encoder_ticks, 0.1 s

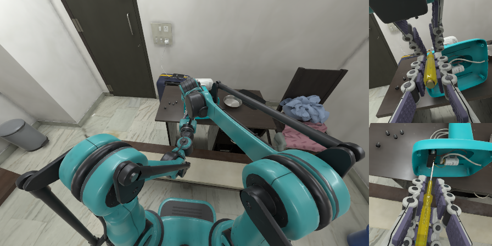R joints -24 15 107 -18 57 -148, 644 22 250, 60 -2 -80, -4 -100 0, 17. L joints -25 15 153 -81 24 81, 596 24 242, 100 -3 -7, -3 -100 -1, 14. Torso joints 13. Camera 50 7 766, 64 6 -77, 9 -100 0
1773,2218,3266,1839,2702,365,17,1759,2223,3789,1127,2319,2972,14,13

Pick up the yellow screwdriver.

1773,2218,3265,1839,2702,365,17,1759,2223,3789,1127,2319,2972,0,14
